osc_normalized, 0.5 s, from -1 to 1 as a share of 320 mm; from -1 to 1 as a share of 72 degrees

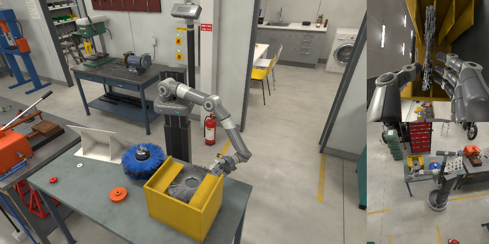R 569 415 171, 75 -66 0, 0 0 -100, 30, tips 0 -27 175, 30 26 178, 0 26 178, -30 26 178. Base. Camera 1552 553 1192, -80 -24 -55, -26 97 -4

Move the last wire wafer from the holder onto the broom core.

[-0.084, 0.065, -0.001, 0.000, 0.006, 0.018, 0.60, 0.000, 0.000, 0.000, 0.000, 0.000, 0.000, 0.000, 0.000, 0.000, 0.000, 0.000, 0.000, 0.000, 0.000, 0.000]
